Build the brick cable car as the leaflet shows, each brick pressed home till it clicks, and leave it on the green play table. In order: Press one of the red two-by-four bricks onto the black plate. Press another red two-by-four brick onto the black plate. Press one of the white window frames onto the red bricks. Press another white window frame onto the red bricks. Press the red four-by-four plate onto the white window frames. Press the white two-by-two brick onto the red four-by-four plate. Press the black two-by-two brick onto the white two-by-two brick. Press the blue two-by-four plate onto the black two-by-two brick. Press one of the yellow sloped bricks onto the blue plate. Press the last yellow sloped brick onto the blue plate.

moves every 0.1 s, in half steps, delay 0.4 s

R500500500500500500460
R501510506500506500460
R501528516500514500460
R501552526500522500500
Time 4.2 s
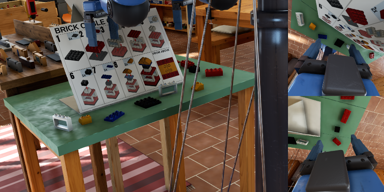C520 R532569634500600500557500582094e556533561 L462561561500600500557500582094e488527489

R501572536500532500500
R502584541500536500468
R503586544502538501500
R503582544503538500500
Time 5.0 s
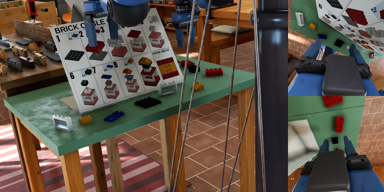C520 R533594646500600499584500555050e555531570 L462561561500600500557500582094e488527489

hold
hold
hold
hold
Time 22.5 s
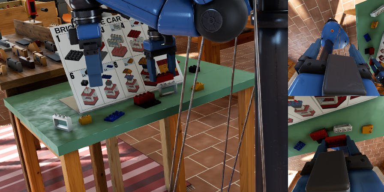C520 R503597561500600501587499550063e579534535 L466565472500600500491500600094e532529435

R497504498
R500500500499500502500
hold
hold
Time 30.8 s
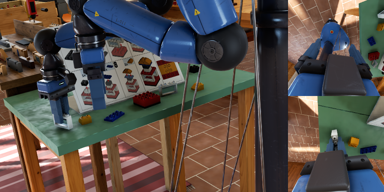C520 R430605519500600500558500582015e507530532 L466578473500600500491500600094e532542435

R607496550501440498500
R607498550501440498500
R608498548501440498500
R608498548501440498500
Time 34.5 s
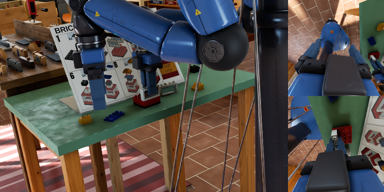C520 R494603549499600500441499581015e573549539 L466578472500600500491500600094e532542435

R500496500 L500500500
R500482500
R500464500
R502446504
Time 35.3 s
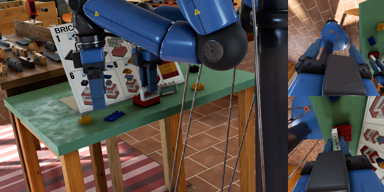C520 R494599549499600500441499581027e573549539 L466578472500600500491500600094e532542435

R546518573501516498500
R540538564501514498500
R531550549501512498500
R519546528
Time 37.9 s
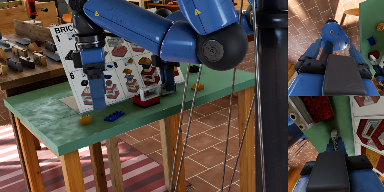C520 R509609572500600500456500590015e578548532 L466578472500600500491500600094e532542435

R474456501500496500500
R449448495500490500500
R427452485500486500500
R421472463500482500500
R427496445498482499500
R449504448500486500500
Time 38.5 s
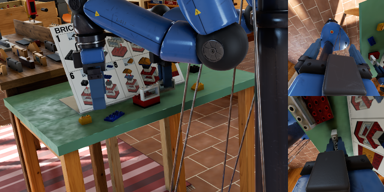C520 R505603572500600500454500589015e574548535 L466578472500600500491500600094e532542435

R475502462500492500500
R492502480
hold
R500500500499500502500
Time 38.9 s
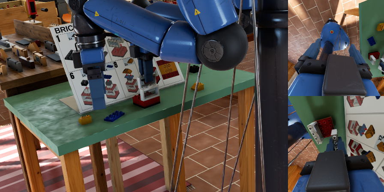C520 R489598563500600500443500582015e564549540 L466578473500600500491500600094e532542435

hold
hold
hold
R502500501
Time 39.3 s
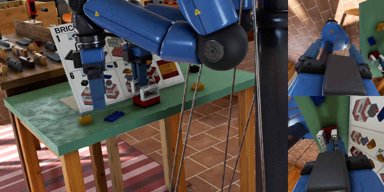C520 R487599559500600500441500581015e564549540 L466578472500600500491500600094e532542435

hold
hold
hold
hold
hold
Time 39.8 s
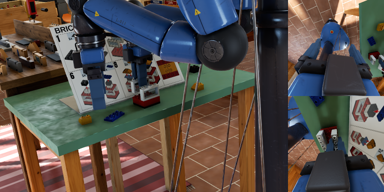C520 R487599559500600500441500581015e564549540 L466578472500600500491500600094e532542435

hold
R500508500
R499516502
R499516502
R500512500
R500512500
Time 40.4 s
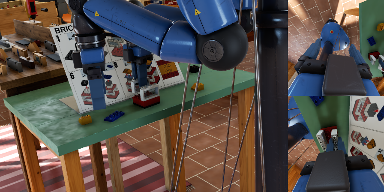C520 R487599559500600500441500581015e564549540 L466578472500600500491500600094e532542435

R500516500
R500520500
R500520500
R500522500
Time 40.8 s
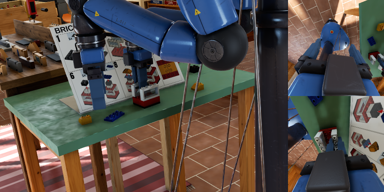C520 R487602559500600500441500581015e564549540 L466578472500600500491500600094e532542435

hold
hold
R500510500
R500502500500500500512
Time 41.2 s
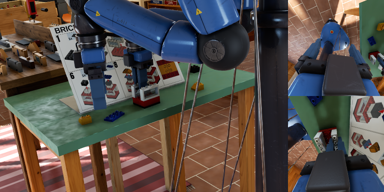C520 R487603559499600501441499581015e564549540 L466578472500600500491500600094e532542435

R500500500
hold
hold
R501494498
R500474500
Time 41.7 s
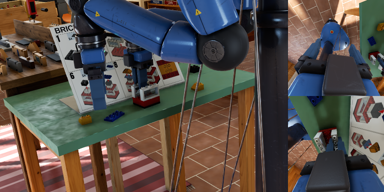C520 R487603559499600500441499581015e565549540 L466578472500600500491500600094e532542435

R500456500
R500454500
R500460500500500497500
R500476500
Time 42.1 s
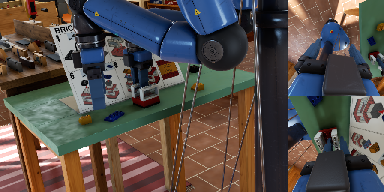C520 R487602559499600500441499581027e565549540 L466578472500600500491500600094e532542435

hold
hold
hold
B500497499
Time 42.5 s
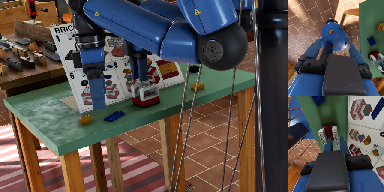C520 R487593559500600500441500581027e563549541 L466578472500600500491500600094e532542435

B499487498
B498474496
B497463494
B496458492
B496459492
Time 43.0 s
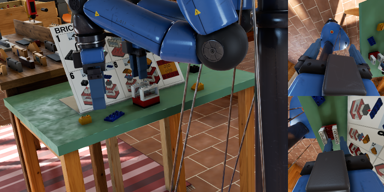C520 R487592560500600500441500581027e563549541 L466578473500600500491500600094e532542435

B497466494
B499478496
hold
hold
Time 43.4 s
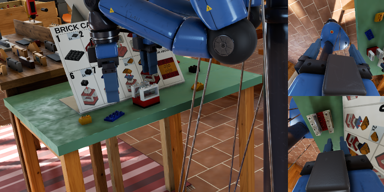C520 R500592574500600500443500582027e577549555 L477578488500600500493500600094e544542450

hold
hold
hold
hold
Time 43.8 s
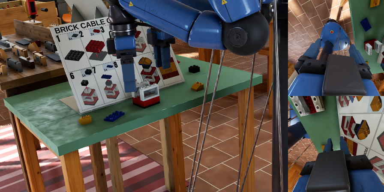C520 R506592582500600500444500583027e581549560 L482578495500600500494500600094e547542455

hold
hold
hold
hold
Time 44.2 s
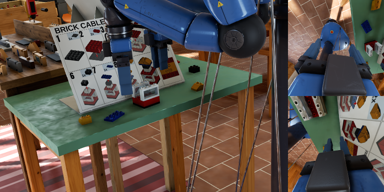C520 R505592580500600500444500583027e580549559 L481578494500600500494500600094e547542454

R503478499500500500540
R509460504500502500540
R531468511500508500540
R557486519500514500540
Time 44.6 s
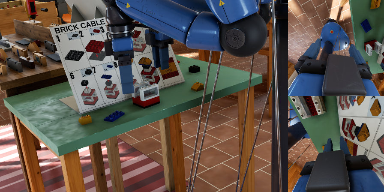C520 R505592581500600500444500583027e581549560 L481578494500600500494500600094e547542454

R579502529500522500540
R594512539501528498540
R597518549501532498530
R593520555500534500500
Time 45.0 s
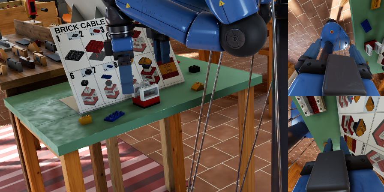C520 R508586582500600500446500584027e582549559 L481578494500600500494500600094e547542454

R583520563500536500500
R573520571501538498500
R560518576503538499500
R544516581503538499500
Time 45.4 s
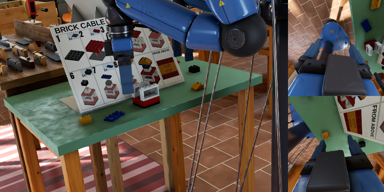C520 R528588590500600500464500593081e595548551 L481578494500600500494500600094e547542455

R528518587501538498500
R514518589501538498500
R498516593501538498500
R485516594501538498500
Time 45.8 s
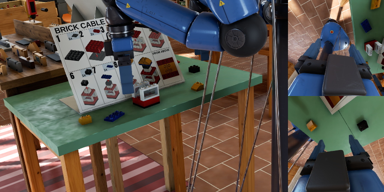C520 R545593607500600500495500600082e591547544 L481578494500600500494500600094e547542454

R470518595501538498500
R457518596502538501500
R447518592502536501500
R440518590502532501500
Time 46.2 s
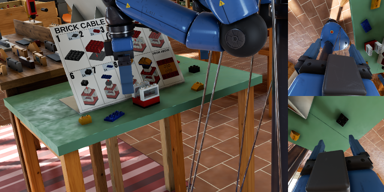C520 R548596624500600500521500598082e584549554 L481578494500600500494500600094e547542454

R433518585502530501500
R426518581500530500500
R426518573500526500500
R430518564502522501500
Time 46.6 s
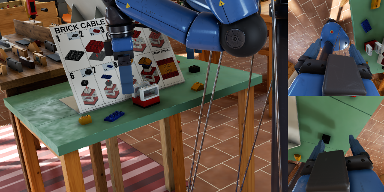C520 R539601645500600500548500588082e574548574 L481578494500600500494500600094e547542454

R447516546502516501500
R467508528502510501500
R485502512
R496500502
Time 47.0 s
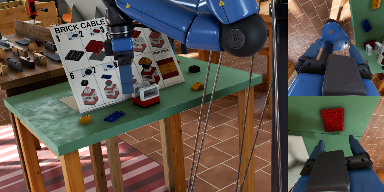C520 R522606665501600499568500573082e559538598 L481578494500600500494500600094e547542454

hold
hold
hold
R501516498
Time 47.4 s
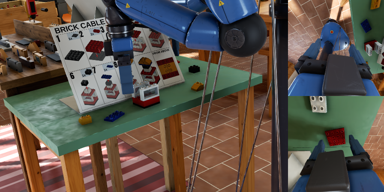C520 R515608670500600500573500569082e555534603 L481578495500600500494500600094e547542454

R501528498
R501526498
R500516500
R500508500
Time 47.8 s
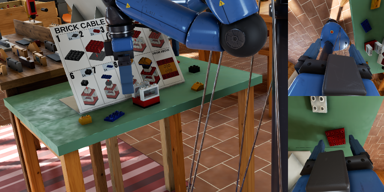C520 R515608670500600500572500569082e555534603 L481578494500600500494500600094e547542454

hold
hold
R500500500500500500460
R500500500500500500460
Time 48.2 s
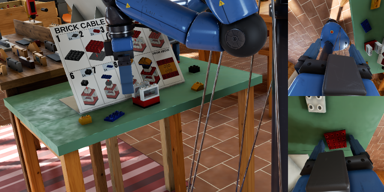C520 R515613670500600500572500569082e555534603 L481578494500600500494500600094e547542454

R500498500500500500460
hold
R501500498500500500460
R501500498500500500490
R500500500500500500490
R500500500500500500490
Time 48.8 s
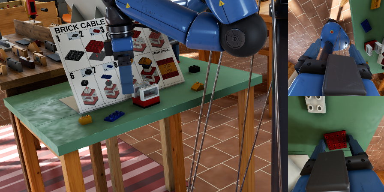C520 R515613670500600500572500569064e555534604 L481578494500600500494500600094e547542454

hold
hold
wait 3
R503480495
R508460484
